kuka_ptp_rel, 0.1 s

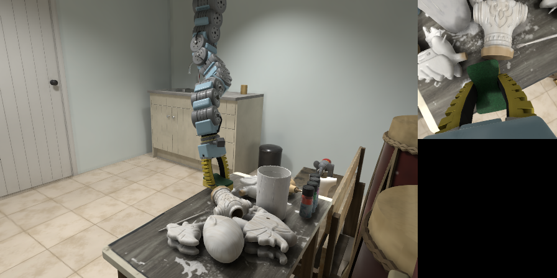R joints 128 5 -26 15 148 25 -58, 182 -569 788, 22 -25 -94, -75 -66 0, 42. Torso joints 389. Base. Camera 188 -1357 1150, -5 96 -26, 100 5 2

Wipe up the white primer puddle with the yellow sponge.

PTP_REL {A1 0.67, A2 0.20, A3 0.41, A4 -0.74, A5 0.68, A6 -0.68, A7 0.66}
GRIP(38.7)
